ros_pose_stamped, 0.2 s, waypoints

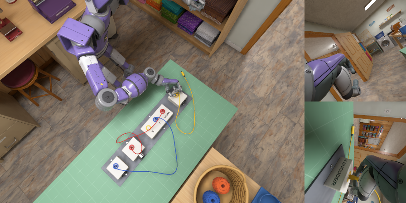R 595 -182 70, 71 -54 -45, 60 80 0, 4, tips 18 32 107, 18 59 109, 7 44 66, -10 41 59. L 536 328 228, 53 0 -85, -85 0 -53, 10, tips 17 -29 106, 18 -65 108, 7 -44 74, -10 -40 66. Base. Camera 593 -582 1066, -12 29 -95, 93 36 -1
right_pose: {position: {x: 0.5948, y: -0.1818, z: 0.0699}, orientation: {x: 0.270, y: 0.809, z: -0.167, w: 0.495}}
right_gripper: {position: 0.0038}
right_thumb: {thumb_x: 0.0176, thumb_y: 0.0325, thumb_z: 0.1071}
right_index: {index_x: 0.0181, index_y: 0.0585, index_z: 0.1088}
right_middle: {middle_x: 0.0068, middle_y: 0.0440, middle_z: 0.0659}
right_ring: {ring_x: -0.0100, ring_y: 0.0414, ring_z: 0.0587}
left_pose: {position: {x: 0.5360, y: 0.3279, z: 0.2276}, orientation: {x: -0.678, y: 0.681, z: -0.196, w: 0.195}}
left_gripper: {position: 0.0098}
left_thumb: {thumb_x: 0.0172, thumb_y: -0.0294, thumb_z: 0.1062}
left_index: {index_x: 0.0180, index_y: -0.0647, index_z: 0.1076}
left_middle: {middle_x: 0.0066, middle_y: -0.0438, middle_z: 0.0744}
left_ring: {ring_x: -0.0098, ring_y: -0.0401, ring_z: 0.0660}
base: {forward: 0.0000, left: 0.0000, turn_left: 0.000}

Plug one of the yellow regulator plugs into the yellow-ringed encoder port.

right_pose: {position: {x: 0.5918, y: -0.1800, z: 0.0694}, orientation: {x: 0.273, y: 0.818, z: -0.163, w: 0.479}}
right_gripper: {position: 0.0064}
right_thumb: {thumb_x: 0.0176, thumb_y: 0.0300, thumb_z: 0.1071}
right_index: {index_x: 0.0183, index_y: 0.0597, index_z: 0.1087}
right_middle: {middle_x: 0.0068, middle_y: 0.0439, middle_z: 0.0655}
right_ring: {ring_x: -0.0101, ring_y: 0.0414, ring_z: 0.0592}
left_pose: {position: {x: 0.5363, y: 0.3277, z: 0.2271}, orientation: {x: -0.678, y: 0.682, z: -0.195, w: 0.194}}
left_gripper: {position: 0.0102}
left_thumb: {thumb_x: 0.0171, thumb_y: -0.0287, thumb_z: 0.1058}
left_index: {index_x: 0.0179, index_y: -0.0652, index_z: 0.1074}
left_middle: {middle_x: 0.0066, middle_y: -0.0439, middle_z: 0.0736}
left_ring: {ring_x: -0.0098, ring_y: -0.0401, ring_z: 0.0661}
